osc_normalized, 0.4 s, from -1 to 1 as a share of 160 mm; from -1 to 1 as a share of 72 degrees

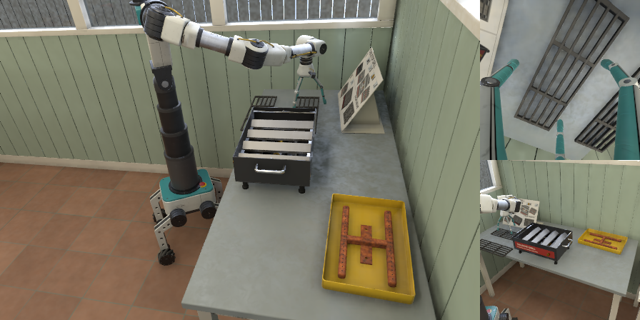R 669 -174 71, 0 0 -100, -87 50 0, 175, tips 0 -96 199, 83 48 199, -83 48 200. Base. Camera -67 -1710 908, 19 80 -57, 95 -29 -9

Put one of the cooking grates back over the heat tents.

[-0.008, -0.002, -0.048, 0.001, 0.004, -0.001, -1.00, 0.000, 0.000, 0.000, 0.000, 0.000, 0.000, 0.000, 0.000, 0.000, 0.000, 0.000, 0.000]
